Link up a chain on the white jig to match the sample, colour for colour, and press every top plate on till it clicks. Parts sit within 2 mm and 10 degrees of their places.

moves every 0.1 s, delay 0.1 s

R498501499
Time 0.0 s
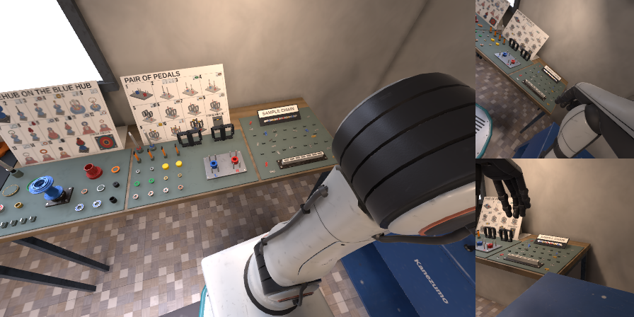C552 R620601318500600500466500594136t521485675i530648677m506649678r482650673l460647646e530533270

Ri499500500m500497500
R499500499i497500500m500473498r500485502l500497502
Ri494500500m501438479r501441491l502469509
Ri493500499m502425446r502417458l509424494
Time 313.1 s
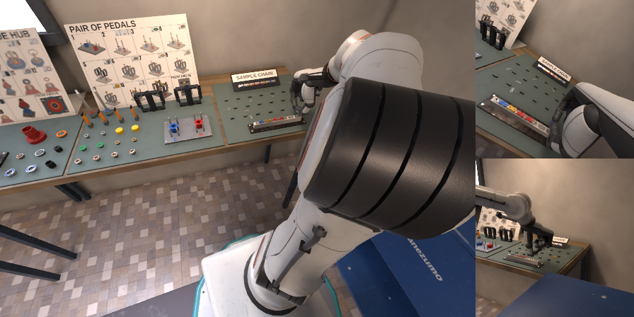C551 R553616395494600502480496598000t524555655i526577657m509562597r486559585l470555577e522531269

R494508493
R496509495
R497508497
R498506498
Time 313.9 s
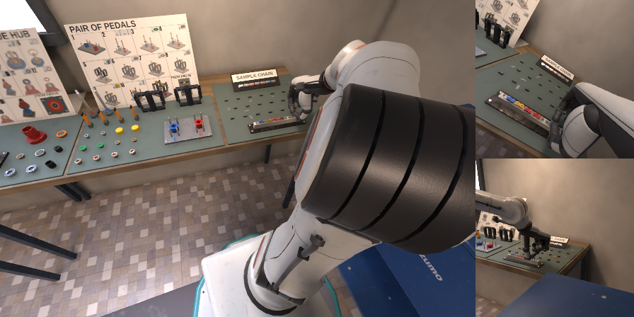C551 R552620393494600503480496598000t524555655i526577657m509562597r486559585l470555577e521531267

hold
hold
hold
R498500499
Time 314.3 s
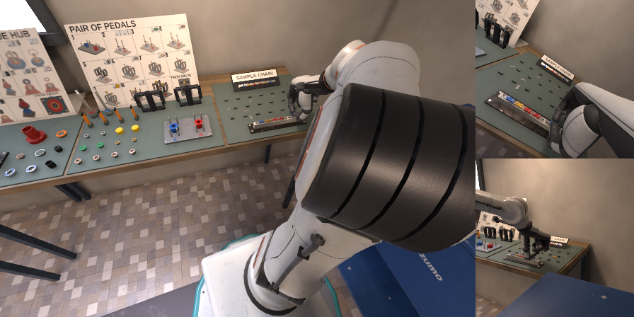C551 R552620393494600503480496598000t524555655i526577657m509562597r486559585l470555577e521531268

R498498499
R498498499
hold
R498502499
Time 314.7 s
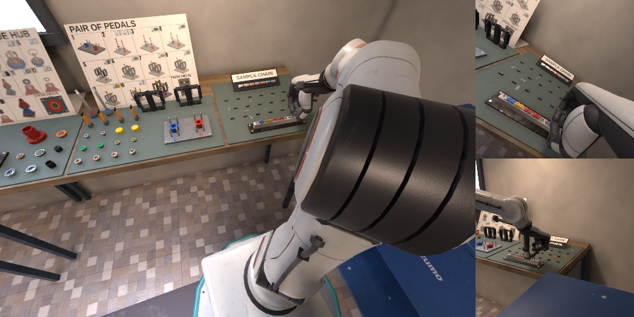C551 R552619393494600503480496598000t524555655i526577657m509562597r486559585l470555577e521531267

R498504500
R498504500
hold
hold
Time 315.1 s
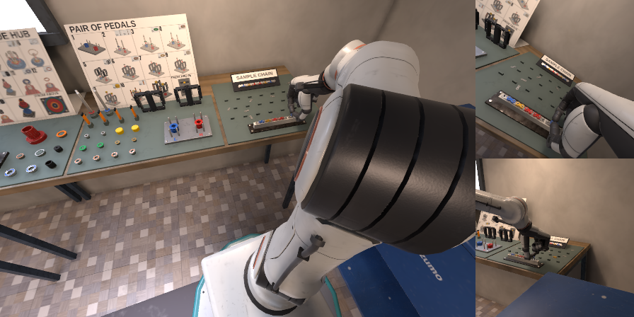C551 R552620393494600503480496598000t524555655i526577657m509562597r486559585l470555577e521531267

hold
hold
R499503499
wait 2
R498500500
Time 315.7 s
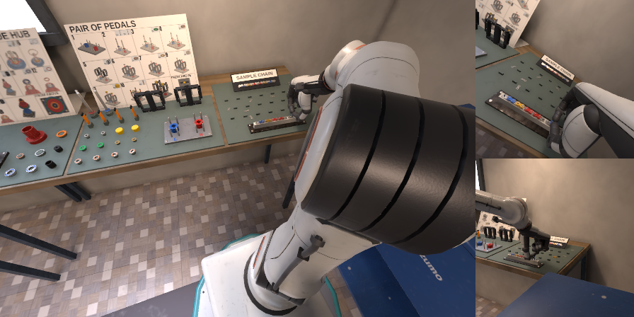C551 R552620393494600503480496598000t524555655i526577657m509562597r486559585l470555577e521531267

R499498500
R500498500
R501500500
R501503500
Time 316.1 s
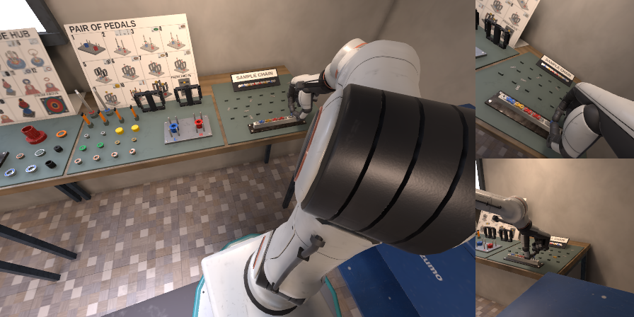C551 R552619393494600503480496598000t524555655i526577657m509562597r486559585l470555577e521531267

R500504499
R499503499
R499501499500501500500
hold
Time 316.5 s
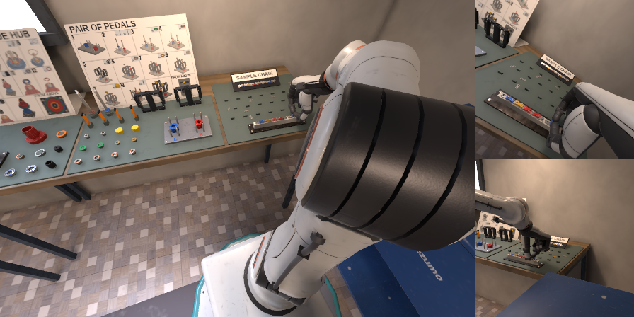C551 R552620393494600503480496598000t524555655i526577657m509562597r486559585l470555577e521531268

hold
R498502500
R498503500
R499504499
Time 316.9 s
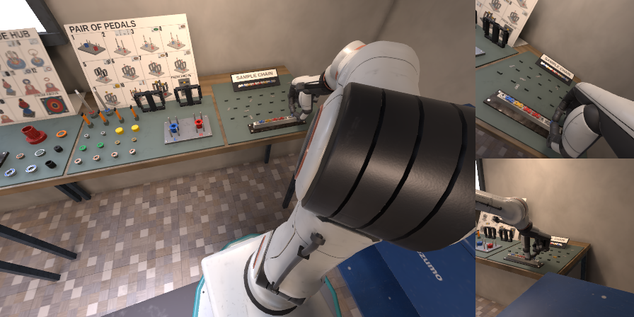C551 R552621393494600503481496598000t524555655i526577657m509562597r486559585l470555577e521531268

R499504499
R499504499
R498504499
hold
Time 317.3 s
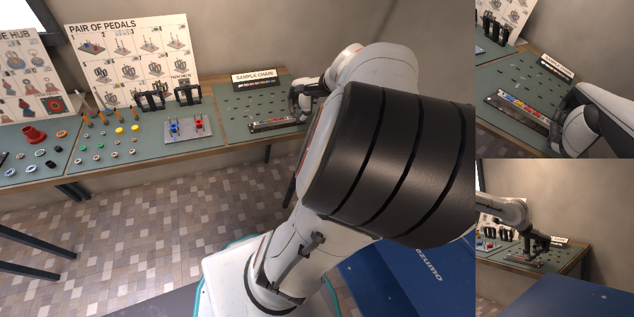C551 R552622393494600503481496598000t524555655i526577657m509562597r486559585l470555577e521531268

hold
Rl500499500
Rt500502499
Rt500501500i500499500l501500500
Rt500499500i500501500l500501500
Rt500498500i500502500l500501500
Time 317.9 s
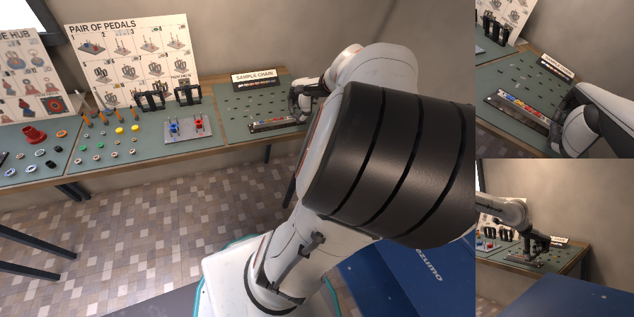C551 R552622393494600503481496598000t524555655i526578657m509562597r486559585l470555577e521531268

Rt500497500i500503500
Rt500497500i499503500
Rt500496500i499505500m500500502r500499502l501500502
R499500500t500498500m500500503r500498504l500500504
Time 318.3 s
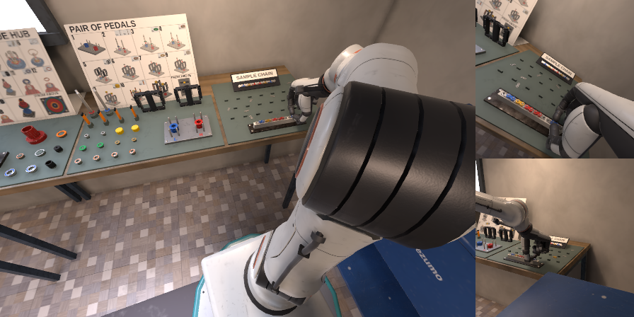C551 R552622393494600502481496598000t524551655i526582657m509562597r486559586l470555578e521531268

Ri500502500m500501505r500499506l500500505
Rm500500503r500499504
Rm499500503r500500503l501500503
Rm499500503r500500503
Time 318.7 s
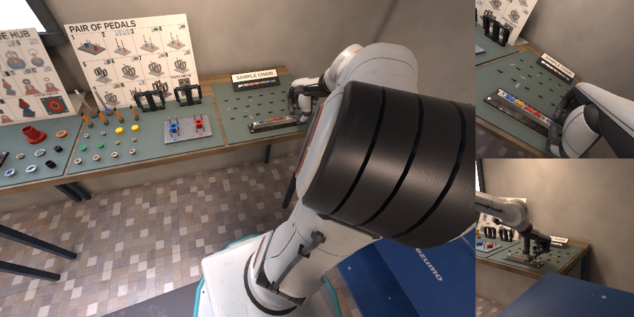C551 R552622393494600503481496598002t524550655i526584657m509562603r486557593l470555584e521531268

R499499499m500500503
R500493500m500500503l500500501
R502487501
R505486503
R507488504
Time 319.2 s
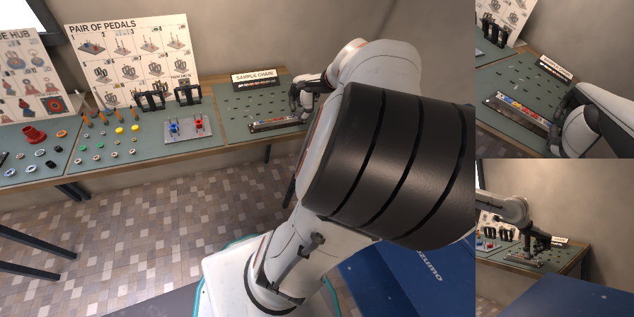C551 R554617394494600503481496598002t524550655i526584657m509562605r486557594l470555585e521531268

R505493503
hold
hold
R498501501500499500500
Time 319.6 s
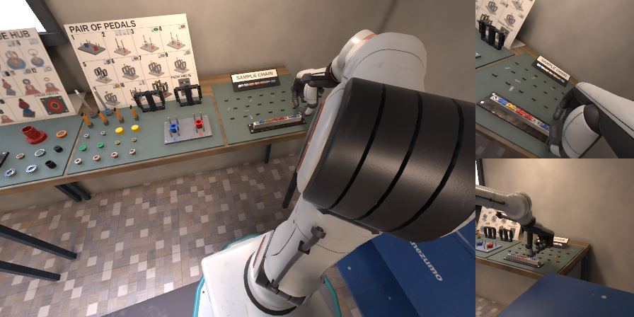C551 R555616395494600502481496598002t524550655i526584657m509562605r486557594l470555585e522531269

R500501510500497500500t501497499i500502499
R503501520500494500500
R505501530500490500500
R506501535500488500500
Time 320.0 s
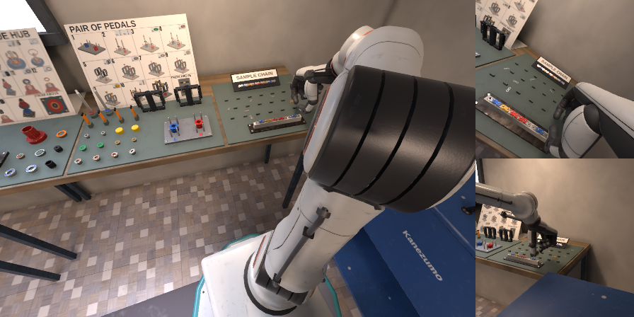C551 R557615403494600502472497596005t525547654i526586656m509562605r486557594l470555585e526532279

R507501540500487500500
R508502541501486500500
R507506536501487500500
R506511529501489500500
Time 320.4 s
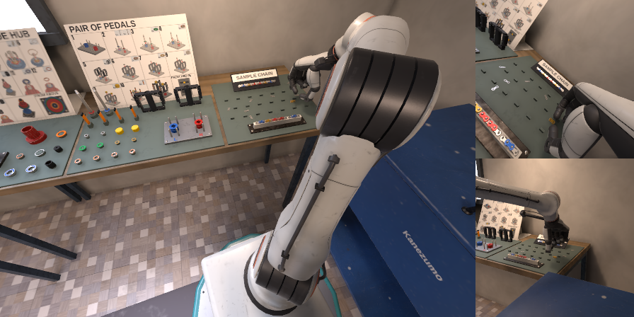C551 R561617420494600499453498588006t525547654i526586656m509562605r486557594l470555585e536538299

R503513520501493500500
R502513512501496501500
R500508505501498501500
R500503500501499500500
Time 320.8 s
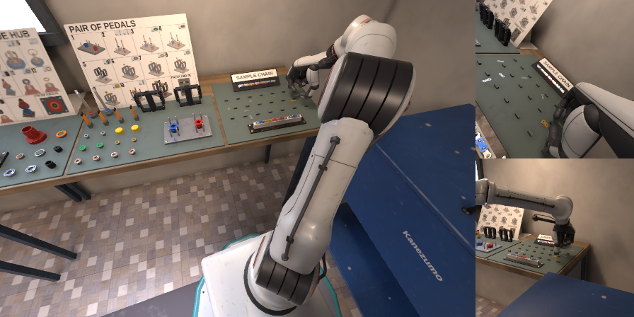C551 R562622426493600499445497584006t525547654i526586656m509562605r486557594l470555585e540543308

hold
hold
hold
hold
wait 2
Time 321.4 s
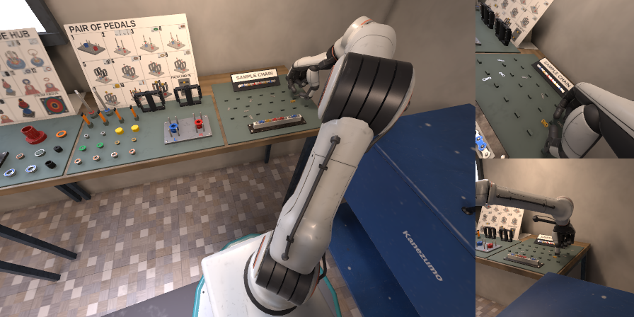C551 R562621426494600500445497584006t525547654i526586656m509562605r486557594l470555585e540543308

hold
R495503498
R491507497
R490510496
R491512497
R494513498
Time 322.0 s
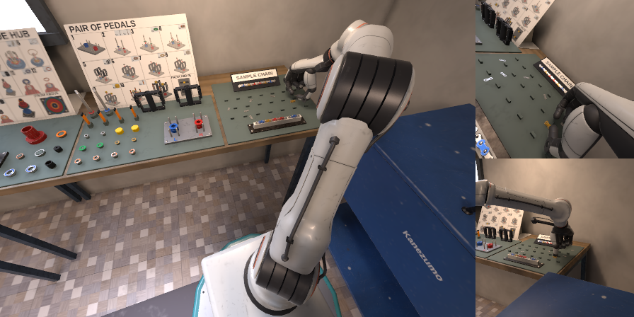C551 R559625425494600500445497584006t525547654i526586656m509562605r486557594l470555585e539542307

R496511498
R498508498
R499506499
hold
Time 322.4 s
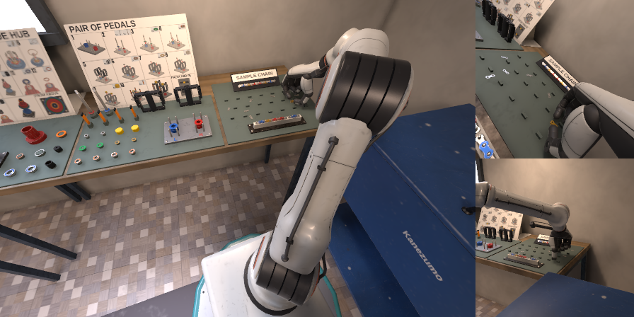C551 R558629425494600500445497584006t525547654i526586656m509562605r486557594l470555585e539542307

hold
Rt499500501i499500501
hold
Rt499503501i499498501
R499500499t500505500i501495500
R499499499
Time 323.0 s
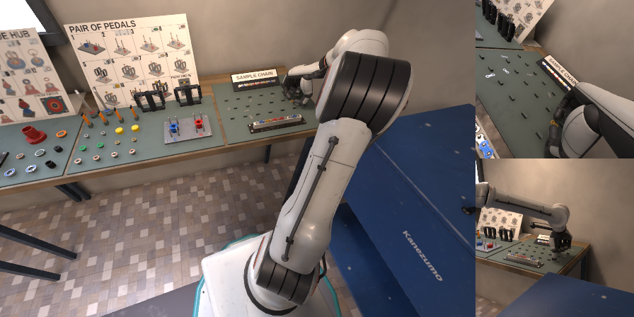C551 R558629425494600500445497584002t524550655i525584657m509562605r486557594l470555585e539542307

Rt500504500i501495500
Ri500495500
Rt500503500i500495500
Rt500503500i500495500
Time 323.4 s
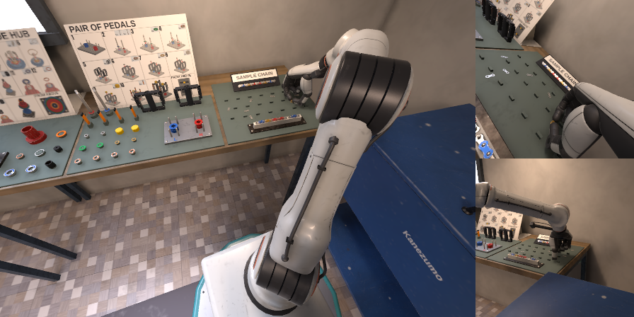C551 R558629425494600500445497584000t524553655i526579657m509562605r486557594l470555585e539542307

Rt500500499i500499499
R499500499t501502498i501497498m500500498r500500498l501501498
Rt501503498i501497497m500499495r500500496l501501496
Ri500497499r500500496
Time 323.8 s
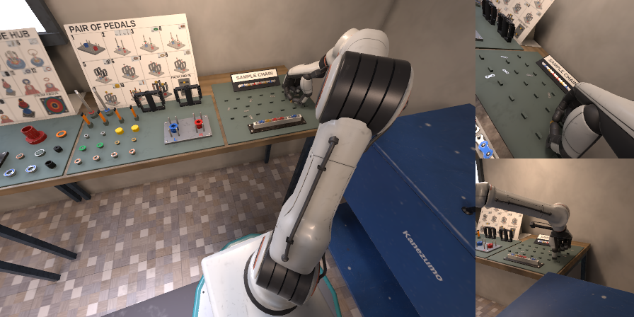C551 R558628425494600500445497584000t525554654i527577656m509561603r486557592l470556583e539542307

Ri500497499m500500496r500500497
Rl501499499
hold
hold
Rl501500499
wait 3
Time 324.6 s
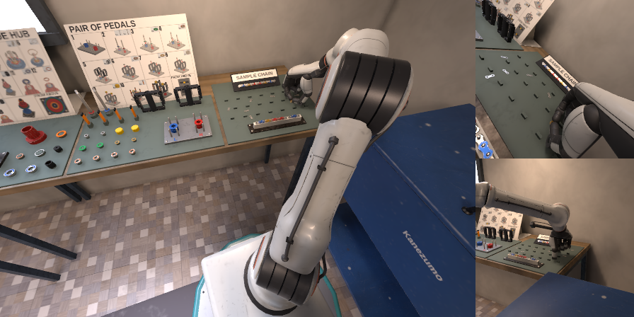C551 R558628425494600500445497584000t525554654i526577656m509561599r487557589l471555580e539542307

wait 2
R499499499
R499496499
R499493498
R499491498
R499490499
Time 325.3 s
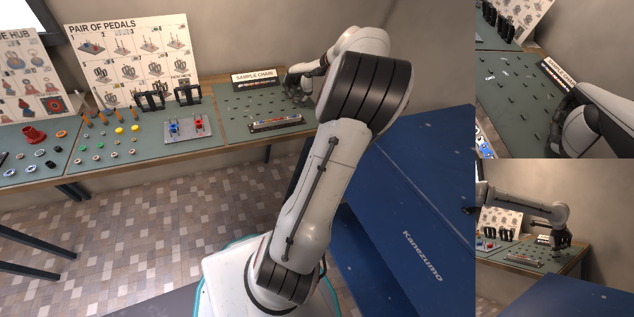C551 R558626425494600500445497584000t525554654i526577657m509561599r487557589l471555580e538542306

R499490499
R499491499
R499493499
R499496499
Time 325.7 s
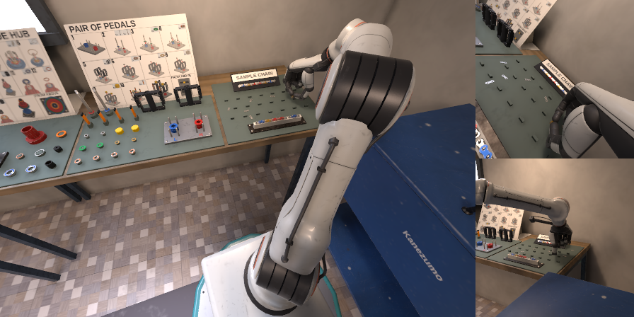C551 R558622425494600500445497584000t525554654i526577657m509561599r487557589l471555580e538542306

hold
hold
R497493494500503500500
R495486487500506500500
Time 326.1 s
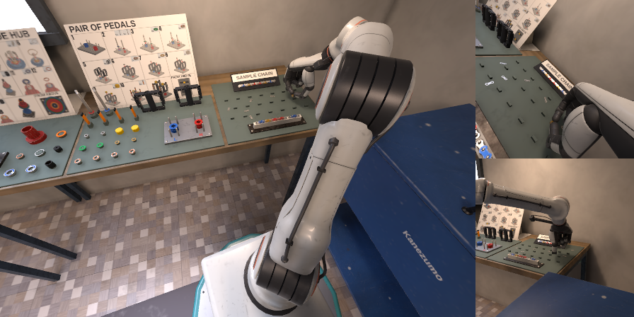C551 R558621425494600499447497585000t525554654i526577657m509561599r487557589l471555580e538541305

R492485477501508500500
R489491467500511500500
R487496459500513499500
R485498456500514499500
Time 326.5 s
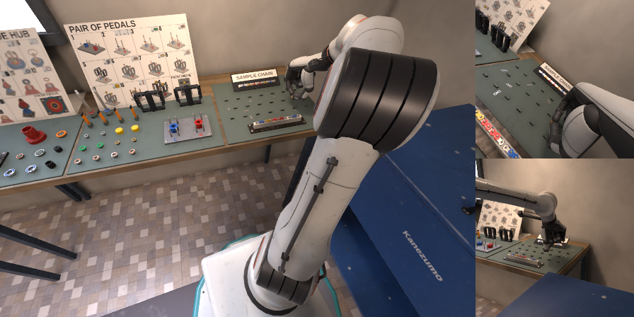C551 R553616412494600502461496592000t525554654i526577657m509561599r487557589l471555580e530534288

R486500459499513500500
R488501465499511500500
R491501474499508500500
R493500481499505499500
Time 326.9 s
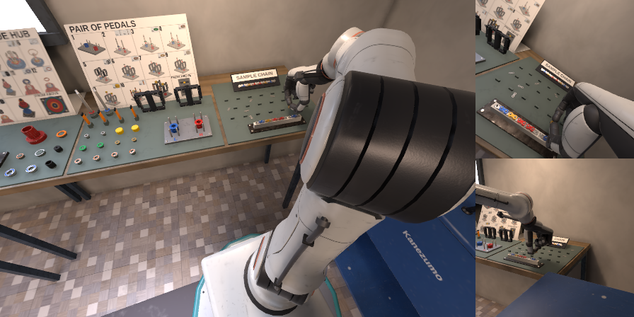C551 R549616397494600503478495597000t525554654i526577657m509561599r487557589l471555580e522531269

R496501490
hold
hold
hold
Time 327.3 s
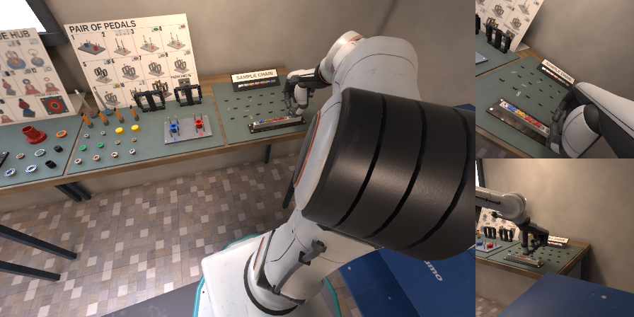C551 R548616394495600503479496598000t525554654i526577657m509561599r487557589l471555580e521531266

R498500499
hold
R497502497
R495505494500501500500
R494507493
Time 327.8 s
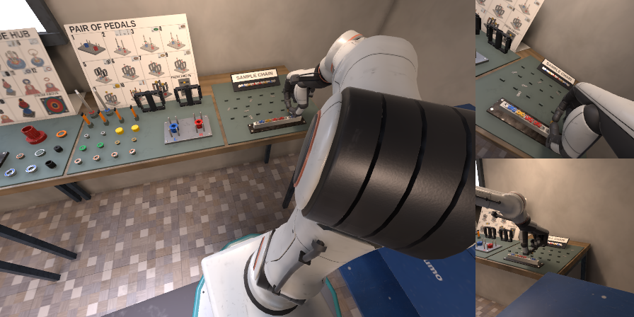C551 R547616394495600502479497598000t525554654i526577657m509561599r487557589l471555580e520531265

R495509494
R497508496
R498507498
R499504499
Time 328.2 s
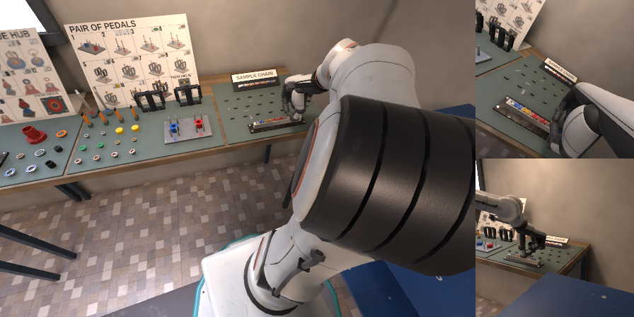C551 R546619392494600502480497598000t525554654i526577657m509561599r487557589l471555580e520531264

hold
hold
hold
hold
R498501500
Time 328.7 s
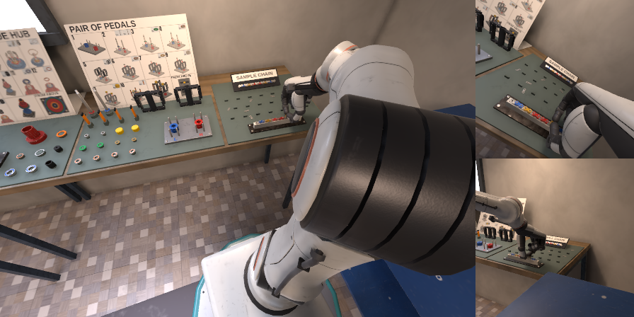C551 R546620392494600502480497598000t525554654i526577657m509561599r487557589l471555580e520531264

hold
hold
hold
R498502500
R498503500
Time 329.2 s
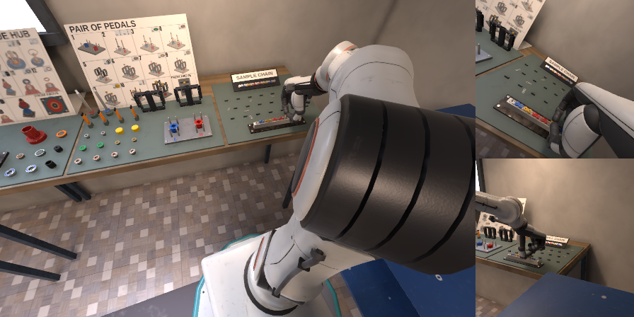C551 R546620392495600502480497598000t525554654i526577657m509561599r487557589l471555580e520531264

R498504499
R499504499
R498504499
R498504499
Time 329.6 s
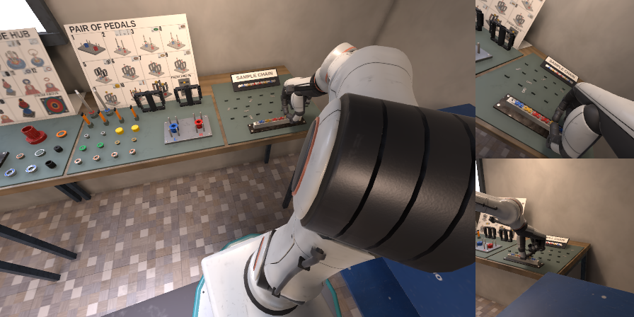C551 R546621392494600502480497598000t525554654i526576656m509561599r487557589l471555580e520531265

hold
hold
Rt500502499i500498499l500499499
Rt500501500i500499500l500499500
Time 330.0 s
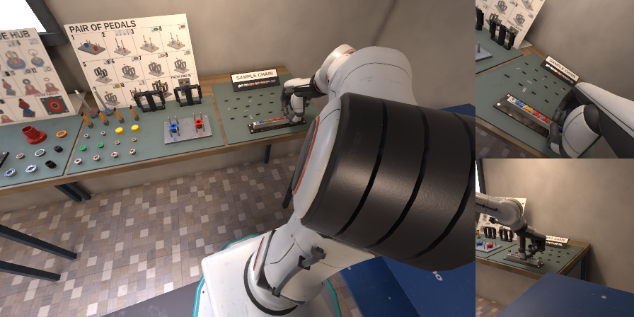C551 R546622392494600502480497598000t525554654i526577656m509561599r487557589l471555580e520531265

Rt500499500i500501500l500501500
Rt500498500i500502500l500501500
Rt500497500i500503500
Rt500497500i499503500l501500500
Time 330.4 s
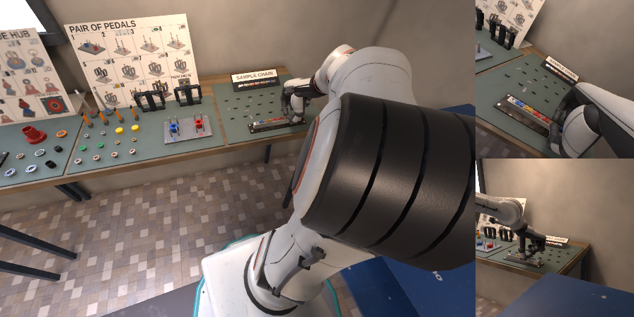C551 R546622392494600502480497598000t524552655i526578656m509561599r486557589l470556579e520531265

Rt500497500i499505500m500500501r500500501l501500501
Rt500499500m500500503r500500503l500500502
Rm500500503l500500503
Rm500500503r499500503
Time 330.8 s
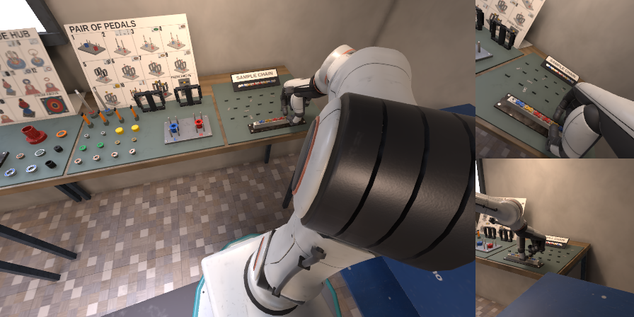C551 R546622392494600502480497598001t524549655i526583656m509561601r487557591l470556581e520531265

Rm500500503l500500503
Rm500501503r500500502
R499500500r500500501
R500494500
R501488501
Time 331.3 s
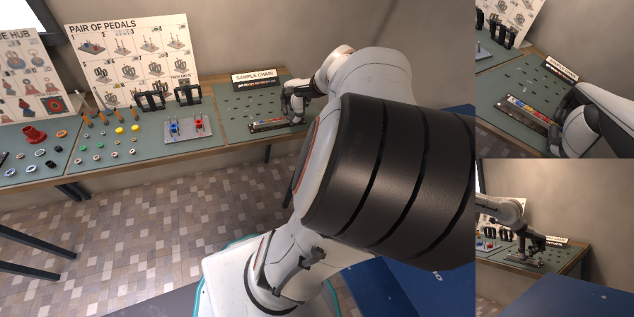C551 R546622392495600502480497598002t524550655i525584657m509562605r486557594l469555584e520531265

R505485503
R508487504
R505493503
hold
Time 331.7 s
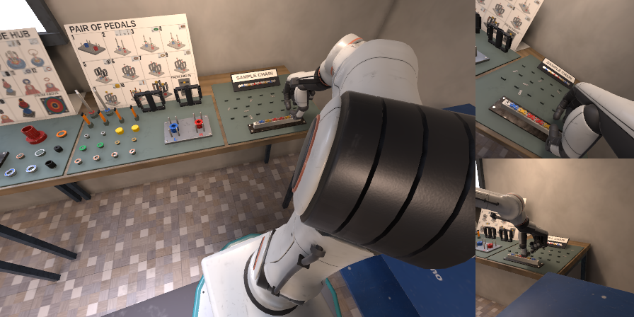C551 R549616393495600503480496598002t524550655i525584657m509562605r486557594l469555584e520531266

hold
hold
R501500511500499500500t500499500i500501500
R503500524500498500500
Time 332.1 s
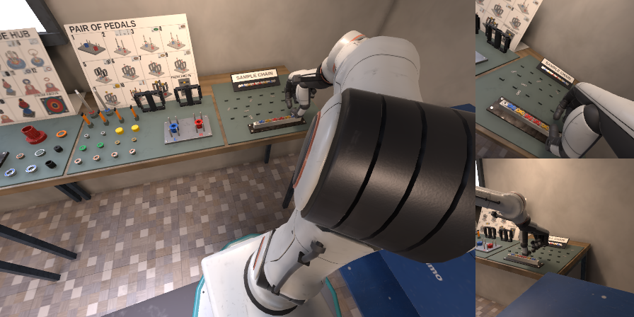C551 R549615395494600502480496598002t524550655i525584657m509562605r486557594l469555584e521531268

R506501535500496500500
R507501541500495500500
R508501545500495500500
R509501548501494500500
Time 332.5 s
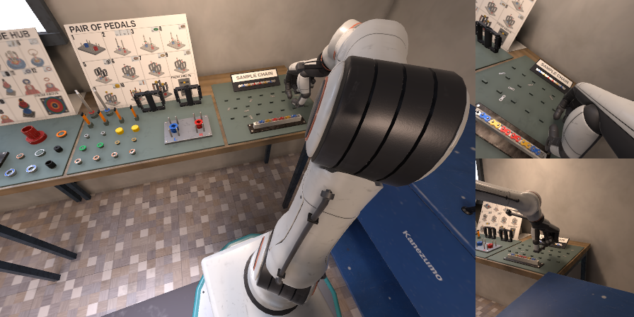C551 R553615413494600500473498596003t524549655i525585657m509562605r486557594l469555584e528533286

R510501549502494500500
R510501549502495500500
R509500548502495500500
R509500548502495500500
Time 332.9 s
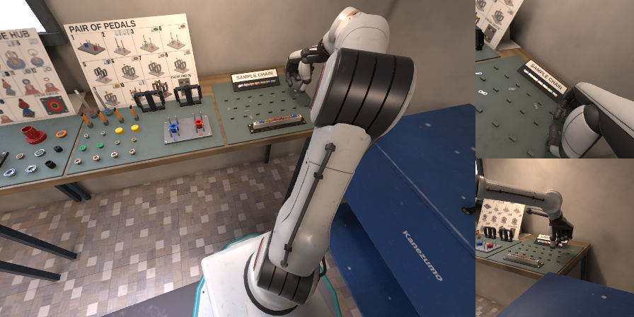C551 R557616434494600500464498593003t524549655i525585657m509562605r486557594l469556584e536542307

R509500544501495500500
R507500540501495500500
R506502535502496500500
R505506529502497500500
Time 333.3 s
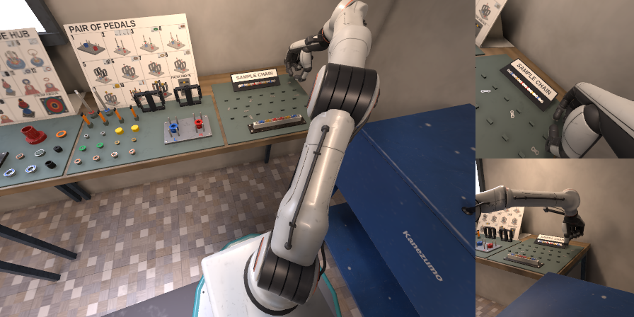C551 R561616452494600499457498590003t524549655i525585657m509562605r486557594l469556584e543558327

R505509524502497500500
R502513518501497501500
R501515512501498501500
R500512505501499500500
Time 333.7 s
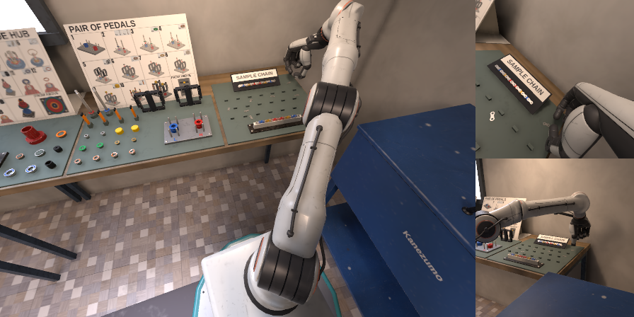C551 R563621461494600499453498588003t524549655i525585657m509562605r486557594l469556584e547573338

hold
hold
hold
hold
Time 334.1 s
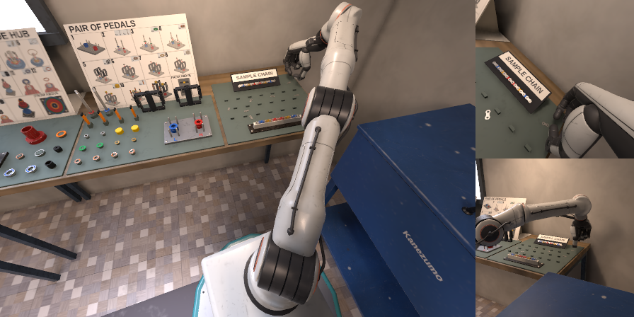C551 R563622462494600500453497588003t524549655i525585657m509562605r486557594l469556584e547574339

hold
R499500496
hold
R499500496
hold
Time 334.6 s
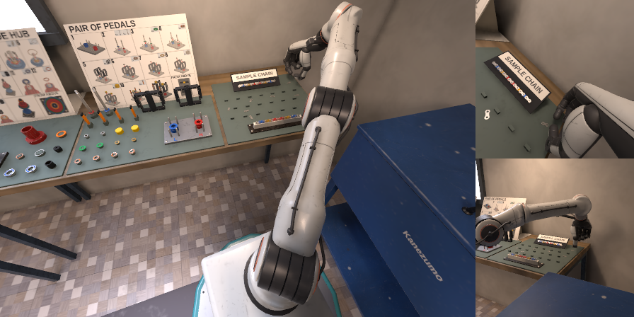C551 R564621462494600500453497588003t524549655i525585657m509562605r486557594l469556584e548574339

hold
hold
R494505496500498500500
R490509495500496500500
R489513495500495500500
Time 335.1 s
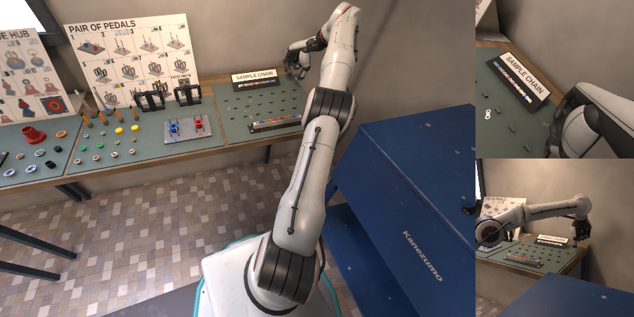C551 R562623462494600499450497587003t524549655i525585657m509562605r486557594l469556584e547575339

R491513495501494500500
R494513496
R496512496
R498508496500500500500
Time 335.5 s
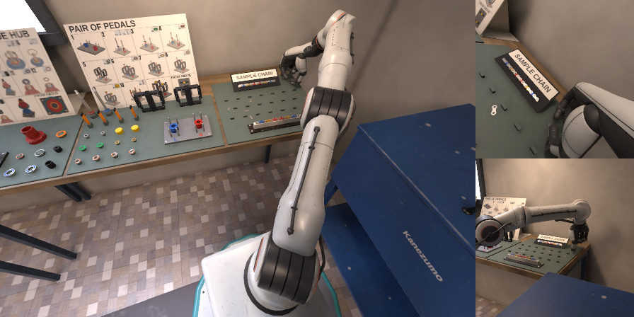C551 R560628462494600500445497584003t524549655i525585657m509562605r486557594l469556584e547574339

R499506496
hold
hold
Rt500503500i500498500
Rt500505500i500495500
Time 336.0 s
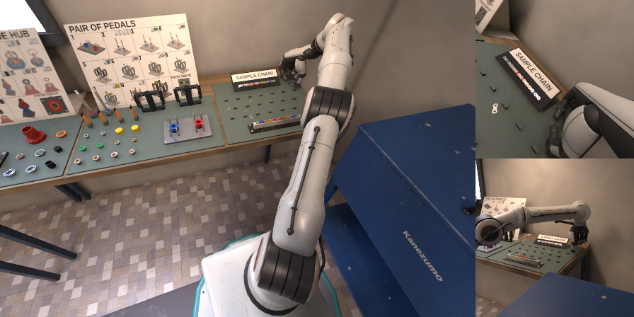C551 R560629462494600500445497584002t524550654i526584656m509562605r486557594l469556584e547574339

hold
Rt500503501i500496501
Rt500502501i500496501
Rt500503500i500496500
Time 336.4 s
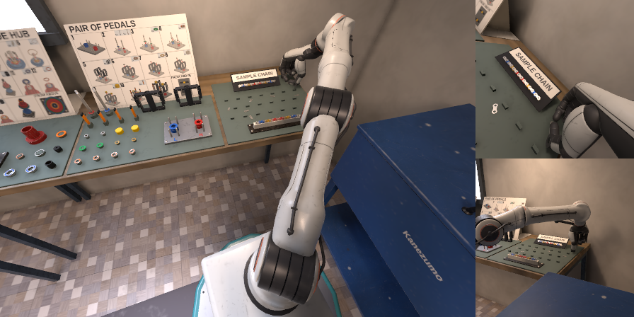C551 R560629462494600500445497584000t524554655i526579657m509562605r486557594l469556584e547574339

Rt500504500i501495500
Rt500500499i500499500
Rt500501499i500498499m500500499r500500499
Rt500503498i500496498m500500495r500500496l501501496
